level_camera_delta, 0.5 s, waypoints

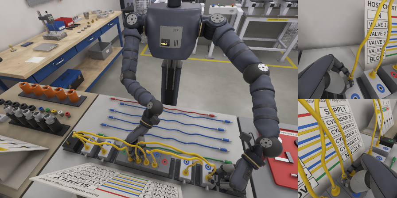R -74 599 264, 10 79 -60, -98 -1 -18, 0, tips 15 36 124, 16 58 125, 7 45 63, -10 43 56, -22 42 51. L 214 599 179, -65 73 22, 30 -3 96, 0, tips 16 -36 124, 17 -57 125, 7 -45 62, -10 -43 55, -22 -42 50. Base. Camera 674, -3 70 72, 100 4 0

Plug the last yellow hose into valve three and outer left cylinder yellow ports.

R500502499502500499500t502522491i504479490m500500501r500500502l500499500 L499501500498500500499t500490496i501510496m500500501r500500500l500500500 B500500500
